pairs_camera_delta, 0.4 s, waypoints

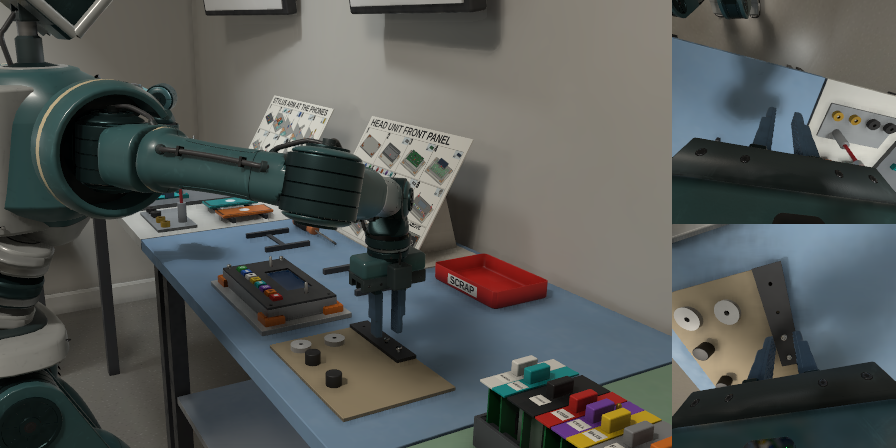R 80 161 1139, 0 96 28, 89 -13 44, 26. L -383 -75 1641, 0 96 27, -47 -24 85, 23. Base. Camera 507, 0 -96 -27

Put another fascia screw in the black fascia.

R: position x=+1 y=+7 z=+1 rotation rx=-0.1 ry=+0.1 rz=-0.1 grip=-9 | L: position x=+0 y=+0 z=+0 | base forward=+0 left=+0 turn_left=+0.0
